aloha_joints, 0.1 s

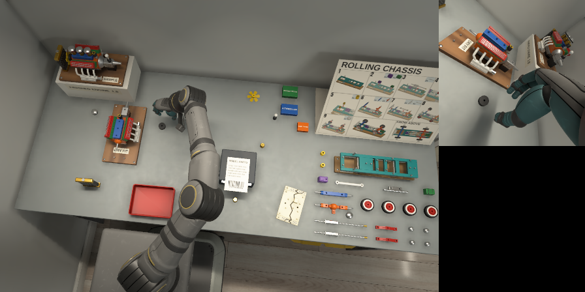R joints 41 58 58 75 -12 56 -72, 568 43 108, 0 1 -100, 30 95 1, 38, tips 13 14 105, 18 65 105, 4 65 105. Torso joints 521. Base. Camera 136 -186 1153, 31 3 -95, 11 -99 0
[0.724, 1.019, 1.017, 1.300, -0.207, 0.978, -1.252, 0.47, 0.013, 0.014, 0.105, 0.018, 0.065, 0.105, 0.004, 0.065, 0.105, 0.521, 0.000, 0.000, 0.000]

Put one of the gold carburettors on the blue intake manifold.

[0.878, 1.000, 1.006, 1.322, -0.183, 1.002, -1.296, 0.47, 0.013, 0.014, 0.105, 0.018, 0.065, 0.105, 0.004, 0.064, 0.105, 0.521, 0.000, 0.000, 0.000]
